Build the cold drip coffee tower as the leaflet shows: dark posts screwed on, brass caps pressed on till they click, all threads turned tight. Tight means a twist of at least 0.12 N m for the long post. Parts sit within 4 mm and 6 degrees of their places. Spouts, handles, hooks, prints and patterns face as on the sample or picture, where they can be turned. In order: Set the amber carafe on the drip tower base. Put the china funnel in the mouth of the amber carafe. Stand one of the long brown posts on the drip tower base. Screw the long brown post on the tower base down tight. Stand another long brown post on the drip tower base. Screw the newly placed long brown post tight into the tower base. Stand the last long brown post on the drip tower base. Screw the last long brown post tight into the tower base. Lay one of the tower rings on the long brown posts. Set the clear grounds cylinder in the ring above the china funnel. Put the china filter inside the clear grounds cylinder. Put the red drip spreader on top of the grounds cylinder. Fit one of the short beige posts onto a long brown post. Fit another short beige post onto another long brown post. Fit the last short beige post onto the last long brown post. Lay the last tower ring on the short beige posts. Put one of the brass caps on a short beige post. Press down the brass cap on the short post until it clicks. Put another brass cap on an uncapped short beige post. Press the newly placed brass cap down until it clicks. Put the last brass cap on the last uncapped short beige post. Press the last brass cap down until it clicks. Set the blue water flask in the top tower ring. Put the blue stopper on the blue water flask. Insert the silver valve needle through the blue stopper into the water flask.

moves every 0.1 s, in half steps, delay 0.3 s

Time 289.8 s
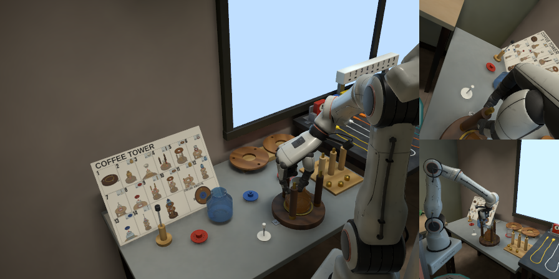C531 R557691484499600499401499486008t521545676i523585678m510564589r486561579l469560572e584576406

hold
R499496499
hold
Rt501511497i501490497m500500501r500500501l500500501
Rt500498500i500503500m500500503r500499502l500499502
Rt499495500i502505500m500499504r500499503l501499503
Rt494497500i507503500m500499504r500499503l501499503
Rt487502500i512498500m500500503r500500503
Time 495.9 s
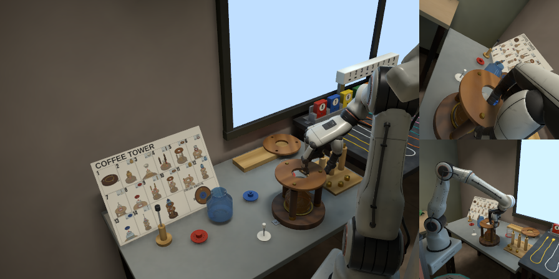C531 R580685501487599500402487487031t522531677i521601678m509564589r485561579l469559572e592580423

R499502499
R499502499
R499502499501500499500
R499502499
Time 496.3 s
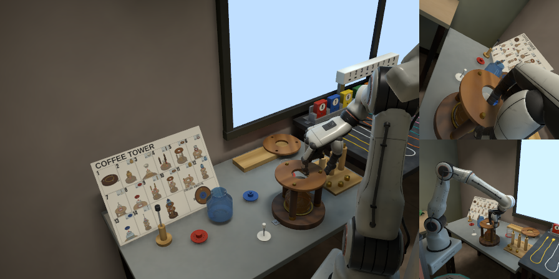C531 R580686501487599500402487487031t522531677i521602678m509564589r485561579l469559572e593580423

hold
R500502500500498500500
hold
R499502499
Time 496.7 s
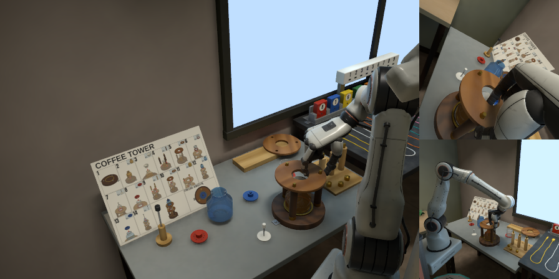C531 R580687501488599500402488487031t522531677i521602678m509564589r485561579l469559572e592580423

hold
R499502499
hold
R499504499
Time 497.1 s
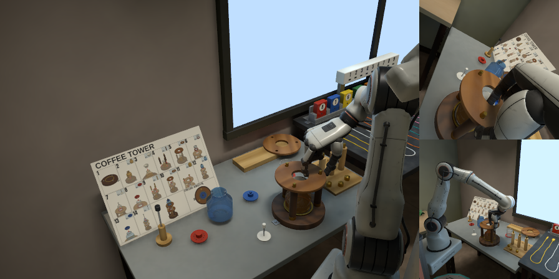C531 R580687501488599500402488486031t522531677i521602678m509564589r485561579l469559572e593580423

R499502499500500497500
Rt500518496i503484497
hold
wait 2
R499498499
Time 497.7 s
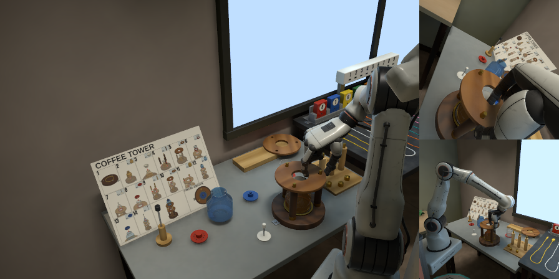C531 R580688501489599500402489486031t522531677i521602678m509564589r485561579l469559572e592580423

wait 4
Rt500514498i502487498
Rt500505499i501496499
Rt500499500i500501500
Rt500499500i500501500
Rt500499500i500502500
Rt500498500i500502500
R500500500t500495500i500505500m500499503r500499502l500499502
Rt500491500i500508500m500499508
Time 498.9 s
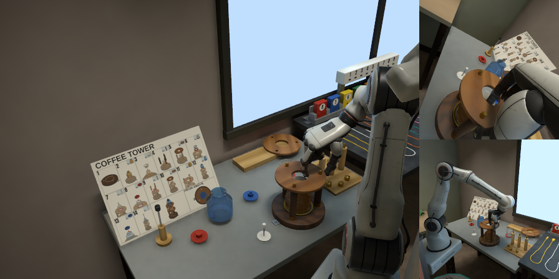C531 R580687501489599500402489486034t522528677i521604678m509564589r485561579l469559572e592580423

Rt499493500i500506500m500497510r500497508l501497507
Rt499497500m500499510r500498505l501498504
Rm500500508r501496506l501498507
Rr501498505l501499506
Rm500501503r500498504
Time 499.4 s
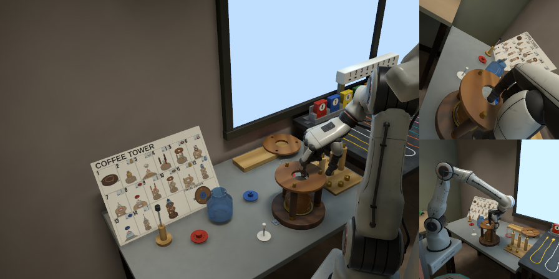C531 R580688501489599500402489486045t522521677i521612678m509562596r486559583l469558575e592580423

Rr500500503
Rr500501502l500500501
Rr500501502
hold
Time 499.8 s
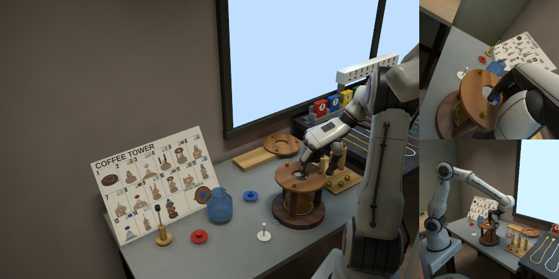C531 R580688501489599500402489486045t521520677i521612678m509562604r486556591l470555583e592580423

R500494497r499501501
R500474497
R497452503
R492438523
R485436544500500497500
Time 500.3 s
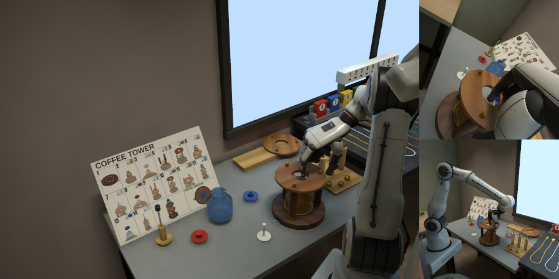C531 R580687501489599500402489486046t521520677i521612678m509562605r486557593l469555584e592580423

R476450569500500494500
R471474586500500494500
R466500596500500494500
R466522596500500494500
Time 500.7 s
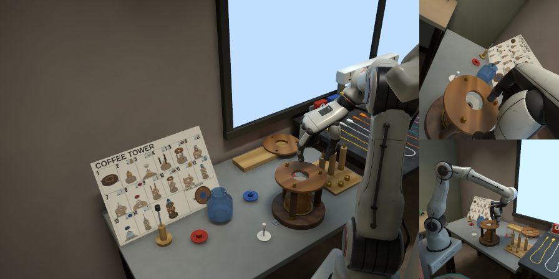C531 R578674507490600501401490486046t521520677i521612678m509562605r486557593l469555584e591580422

R465538592501500496500
R468550586503500494500
R471562578506500494500
R473570569504500496500
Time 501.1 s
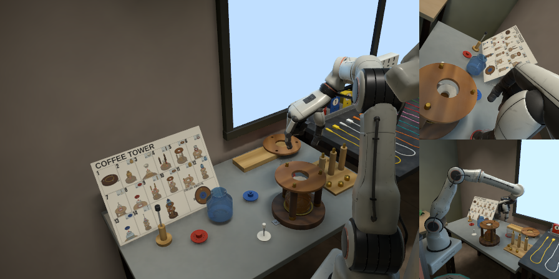C531 R572675528495600499401495486046t521520677i521612678m509562605r486557593l469555584e591586437

R480576554504500496500
R486576534
R493566516
R499552504
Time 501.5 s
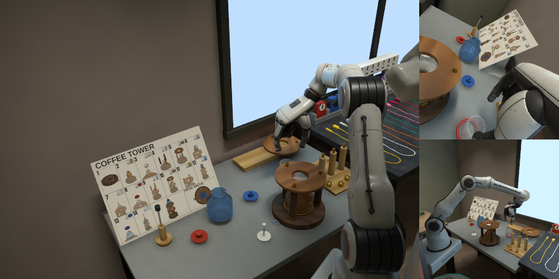C531 R566688544499600498401499486046t521520677i521612678m509562605r486557593l469555584e590598454

R501530499
hold
R500498497
hold
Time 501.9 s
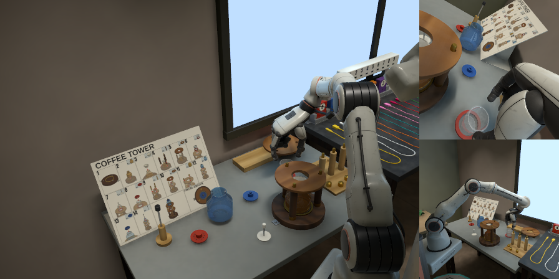C531 R564701548500600499401500486046t521520677i521612678m509562605r486557593l469555584e589604461

R500502497
R500518497
R499534496
R499540496
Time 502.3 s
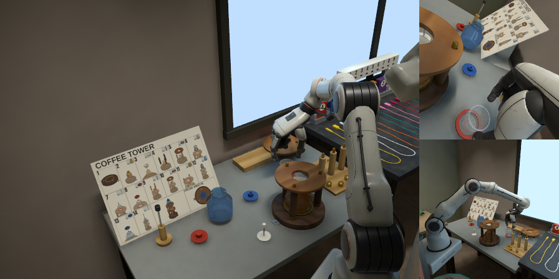C531 R564702548500600500401500486046t521520677i521612678m509562605r486557593l469555584e589604461

R499534499
R500520497
R500504497
hold
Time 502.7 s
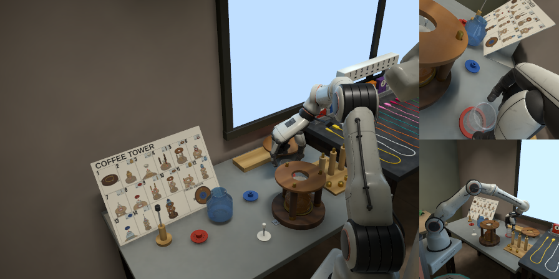C531 R564709548500600500401500486046t521520677i521612678m509562605r486557593l469555584e589606462

hold
hold
hold
R500498497
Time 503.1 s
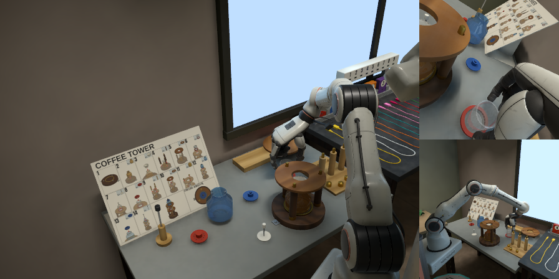C531 R564711548500600500401500486046t521520677i521612678m509562605r486557593l469555584e589607463

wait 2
Rt500506500i500495500
R501498496
Rt500505500i500495500
Rt500505500i500495500
Ri500495500
Rt500505500i500495500
Rt500501500i500499500
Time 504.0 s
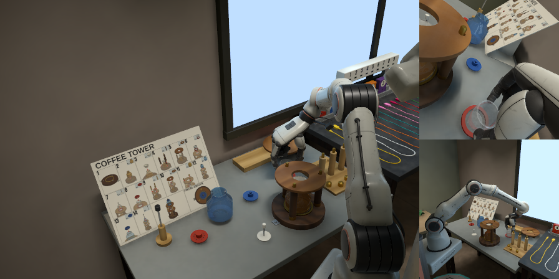C531 R565711548500600500401500486038t521526677i522607678m509562605r486557593l469555584e589606463

Rt500504499i500496499
Rt501509498i501491498m500500496r500500496l501501497
Rt501513498i501488498l501501496
Rm500500495r500500496
Ri501488498m500500496r500500496l501501497
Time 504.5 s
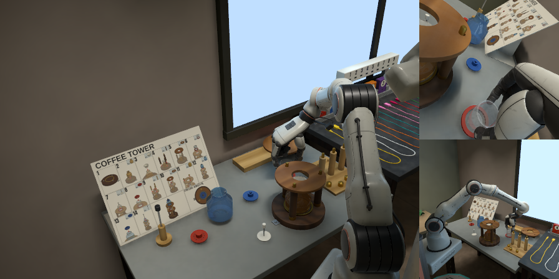C531 R565711548500600500401500486032t521529677i522603678m509562605r486557593l469555584e589606463

Rm500500496r500501496l501501497
Rm500500496r500501496l501501497
Rm500500496r500501496l500501497
Rt501512498m500500496r500501496l500501497
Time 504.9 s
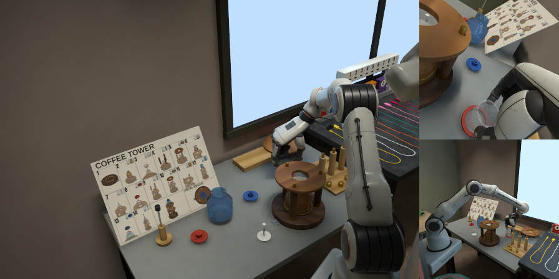C531 R565711548500600500401500486031t521531677i521602678m509562598r486557588l470557579e589606463

Rm500500496r500501496l500501497
Rm500500496l500501497
Rm500501497r500502498
hold
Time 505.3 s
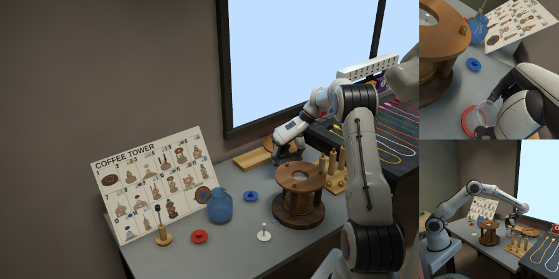C531 R565711548500600500401500486031t521531677i521602678m509562593r486558583l469559575e589606463

hold
R500474497m500501499r499502499
R500450497
R500428492
R500418483
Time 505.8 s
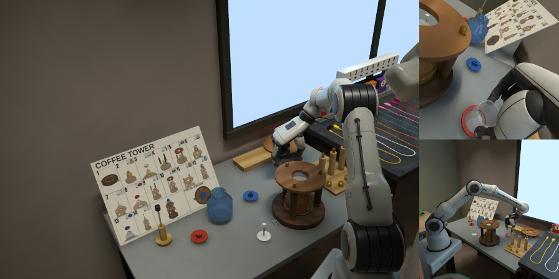C531 R565711548500600500401500486031t521531677i521602678m509563590r486560580l469559573e589606463

R500408472
R500408463
R501406459499500499500
R501408456
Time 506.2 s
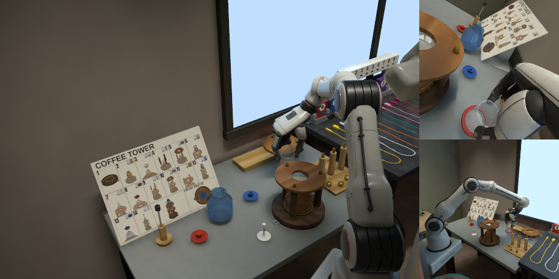C531 R565697546500600501401500486032t521531677i521602678m509564589r486561580l469559572e589601458

R500410452
R500414446
R501418439
R501426431
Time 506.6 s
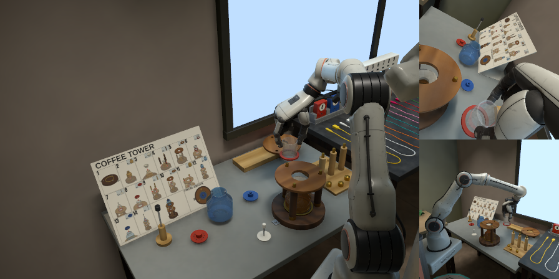C531 R565677538500600501401500486032t521531677i521602678m509564589r486561580l469559572e588592446

R504438422
R504448414
R502468407
R502492404
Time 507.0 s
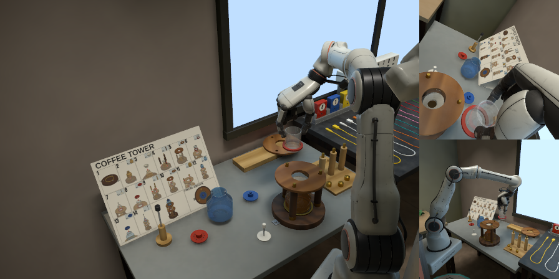C531 R565660525500600502401500486032t521531677i521602678m509564589r486561580l469559572e587583432

R502522418
R503544441
R500552469
R500544489
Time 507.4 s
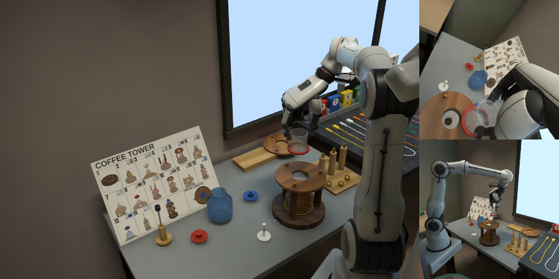C531 R565653506500600502401500486032t521531677i521602678m509564589r486561580l469559572e586577413

R501526499
hold
hold
hold
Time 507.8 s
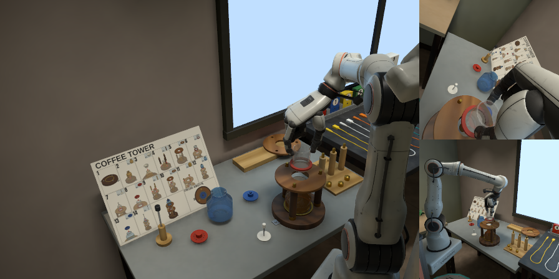C531 R566663498500600501401500486032t521531677i521602678m509564589r486561580l469559572e585576408

R500516500
R499530501497500500500
R499522501
R500506500
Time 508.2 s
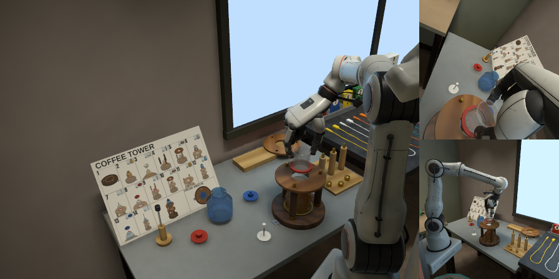C531 R566664498500600500401500486032t521531677i521602678m509564589r486561580l469559572e585577408

hold
hold
hold
R500502500
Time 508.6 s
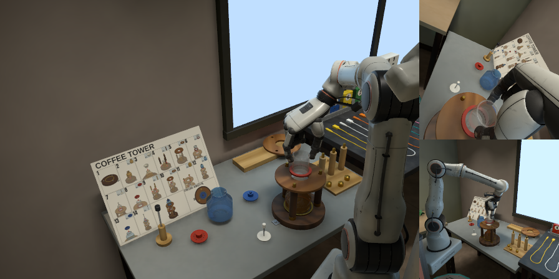C531 R566669498500600499401500486032t521531677i521602678m509564589r486561580l469559572e586577411

R501504499
R501506499
R499508499
R499508499
R499508499
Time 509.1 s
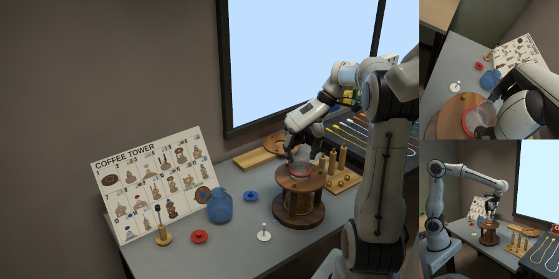C531 R566669498500600499401500486032t521531677i521602678m509564589r486561580l469559572e586577411

R501508499
R501508499
R500506500
R500508500t500512498
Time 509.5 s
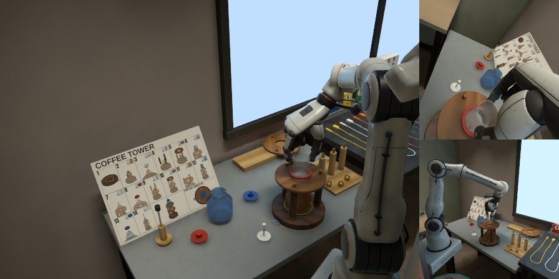C531 R566671498500600499401500486032t521531677i521602678m509564589r486561580l469559572e586577411

R499508499
R500508497
R501498499
R500498500
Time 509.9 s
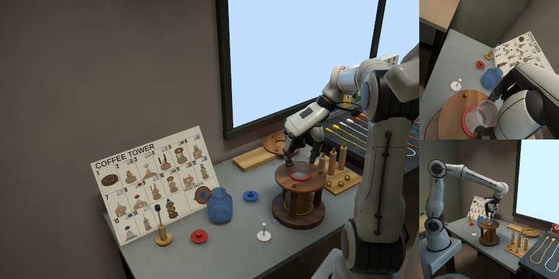C531 R566673498500600499401500486032t521531677i521602678m509564589r486561580l469559572e586577412

hold
hold
hold
hold
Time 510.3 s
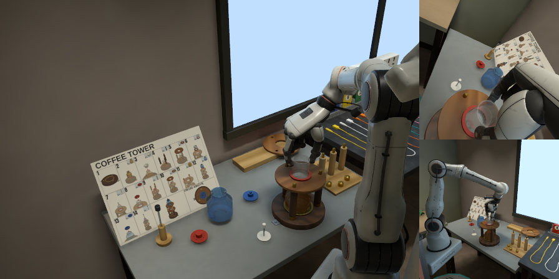C531 R566673499500600499401500486032t521531677i521602678m509564589r486561580l469559572e586577412

Rt500507499i501493499
Rt500501500i500499500
Rt500499500i500501500
Rt500499500i500502500
Rt500498500i500502500
R500500497t500497500i500502500
Rt500492500i500507500m500498505r500499502l500499502
Ri500506500m500499508r500497508l501497507
Rm500499508r500498505l501498505
Rt501499500m500500509r500498509l501498507
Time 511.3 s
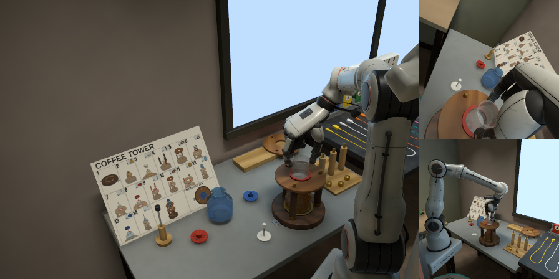C531 R566673498500600499401500486037t520527677i521606678m509564589r486561580l469559572e586577412

Rm500499508r500498507l501499506
Rm500499506r500499506l501499505
hold
Rr500500501
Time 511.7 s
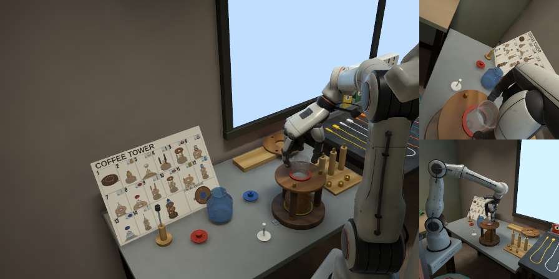C531 R566673498500600499401500486045t521521677i521611678m509562601r486558589l469556581e586577412

Rl500500501
hold
hold
Rm500500501
hold
R500500500
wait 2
R500482500
R500466500
R500458500
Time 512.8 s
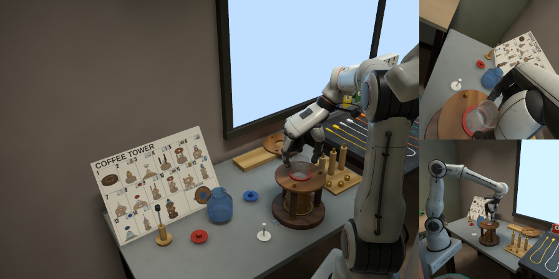C531 R566673498500600499401500486044t521521677i521611678m509561606r486557594l469555585e586577412

R499460499
R500474497
hold
R500500500
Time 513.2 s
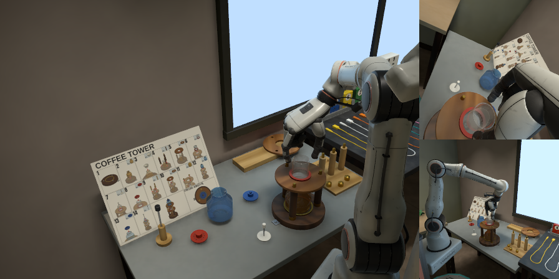C531 R566668499500600499401500486044t521521677i521611678m509561606r486557594l469555585e586577410

hold
R497500497t500504500i500497500
R484494485t500509500i500492500
R466490469t500513500i500488500
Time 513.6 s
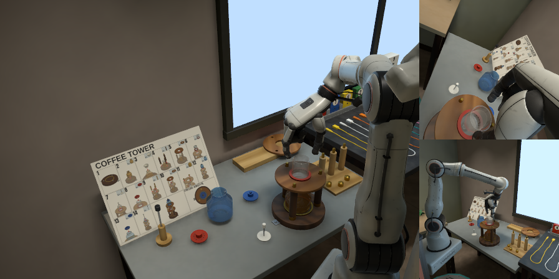C531 R566664498500600499401500486044t521521677i521611678m509561606r486557594l469555585e586577409

R447488456t500511500i500489500
R435492447t500503500i500497500m500500499l501500499
R430500442i500499500m499500500l501500500
R426512438t500500499i500499500
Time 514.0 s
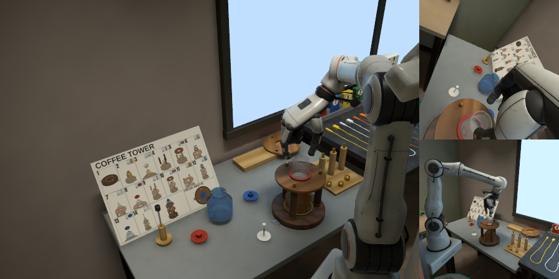C531 R562664495500600499401500486032t521529677i521604678m509561606r486557594l469555585e585576406

R430528442t500506499i500494499m500500499r500500499l500500499
R436546445t500502500i500498500m500501500r500500501l501500500
R446566455501500504500t500501500i500498500r500500501l501500500
R462580468t500505499i500494499m500500497r500500497l500501498
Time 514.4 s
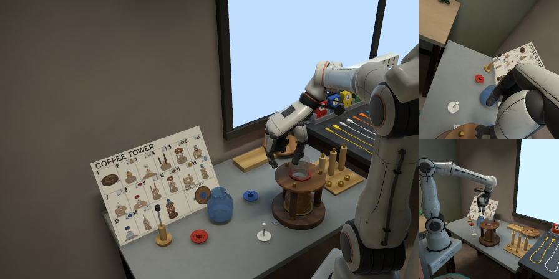C531 R547664483501600499401501486026t521533677i522599678m509561605r486557594l470555585e584576394

R474590477t500501500i500499500m500500501r500500499l499500500
R482594482t500504499i500496499m500500499r500500499l500500499
R489588489t500497501i500503501m500500502r500500502l501500502
R493578493l501500501
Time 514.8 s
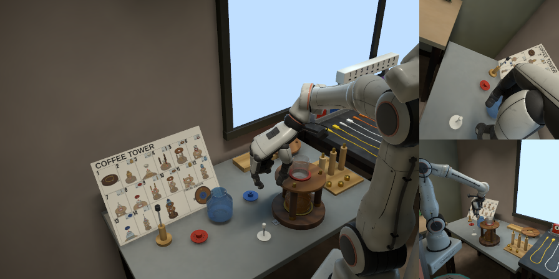C531 R535677474501600499401501486020t522537676i522595678m509562604r486557593l470556584e585576390

R496566496
R500550497i499501500
R503526500
hold
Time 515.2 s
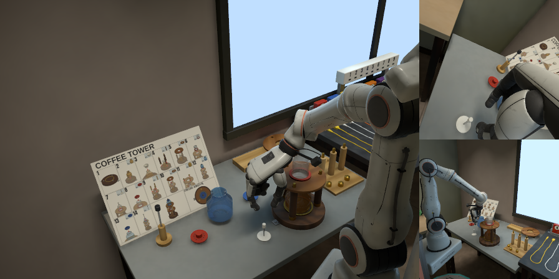C531 R532697471500600499401500486020t521537676i522596678m509561605r486557594l470556584e583576398

hold
R500498500
hold
hold
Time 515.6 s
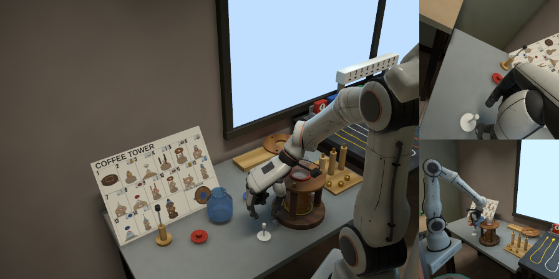C531 R532704471500600499401500486022t521536677i521597678m509561605r486557594l470556585e582576402

hold
R501500501
hold
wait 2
R497518494501498499500
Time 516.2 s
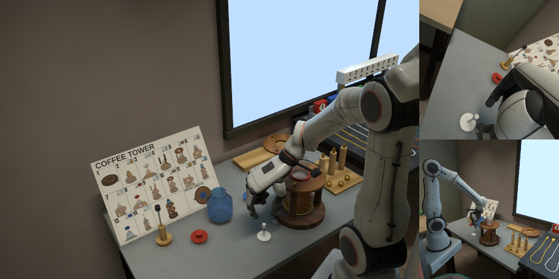C531 R532703471500600499401500486022t521536677i521597678m509561605r486557594l470556585e582576402

R494538492
R496544493
R499538496
R500524497
hold
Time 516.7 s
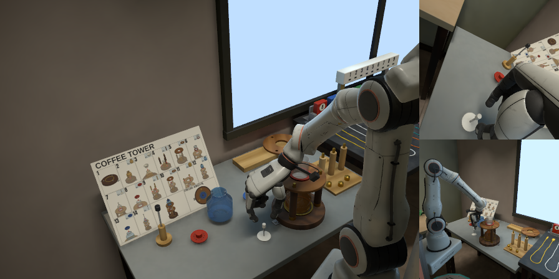C531 R531708470500600500401500485022t521536677i521597678m509561605r486557594l470556585e582576405

hold
hold
Rt500503500i500497500
Rt500505500i500494500
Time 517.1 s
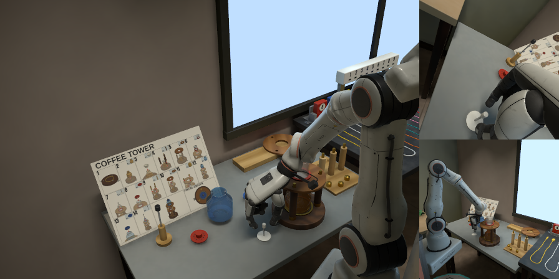C531 R531713470500600500401500485022t521536677i521597678m509561605r486557594l470556585e581577409

Rt500505500
Rt500504500i500494500
Rt500504500i501494500
Rt500504500i501494500
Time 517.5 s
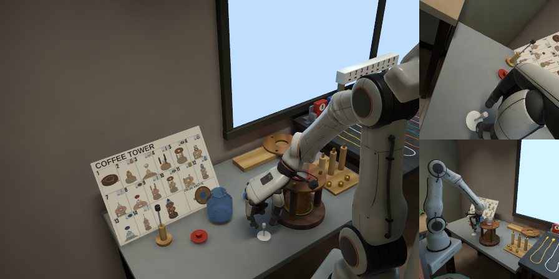C531 R531713470500600500401500485016t522540677i522593678m509561605r486557594l470556585e581577409

Rt499504500i500494500
Rt499504500i500494500
Rt500504500i501494500
Rt500504500i501494500
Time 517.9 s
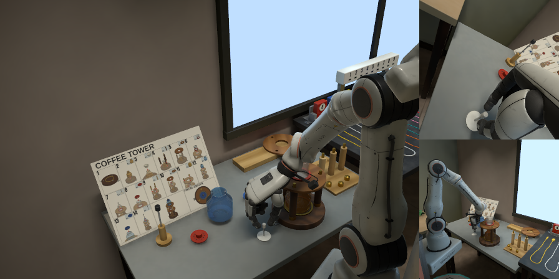C531 R531713470500600500401500485008t522545677i523586678m509561605r486557594l470556585e581577409

Rt500505500i500494500
Rt500501500i500497499
Rt501505498i501494497m500500498r500500498l500500498
Rt501508497i501492496m500500495r500500496l501500496
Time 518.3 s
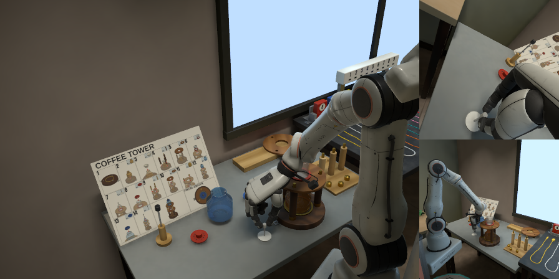C531 R531713470500600500401500485000t521549677i523580679m509561605r486557594l470556585e581577409

Rr500500496
Rt501508498i501492498m500500495r500500496l501501496
Rm500500496r500500496l501501496
Rm500500496r500501496
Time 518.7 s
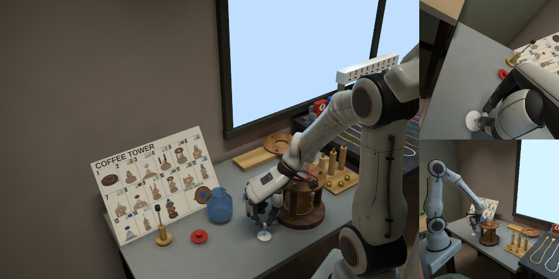C531 R531713470500600500401500485000t521550676i523578678m509562601r486557591l470556582e581577409

Rm500500496r500501496l500501497
R500494500m500500496r500501496l500501497
R500476500m500500496r499501496l500501497
R501454501m500500496r499501497l500501497
